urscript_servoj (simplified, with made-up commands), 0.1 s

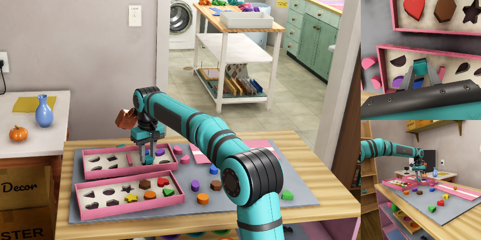R joints -27 20 77 0 83 -5, 769 366 55, 0 0 -100, -54 84 0, 31. Base. Camera -559 338 852, 90 -5 -44, -4 -100 4
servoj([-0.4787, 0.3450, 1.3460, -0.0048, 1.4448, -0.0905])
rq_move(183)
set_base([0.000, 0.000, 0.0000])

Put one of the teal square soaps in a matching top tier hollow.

servoj([-0.4791, 0.3463, 1.3563, -0.0048, 1.4337, -0.0907])
rq_move(201)
set_base([0.000, 0.000, -0.0002])
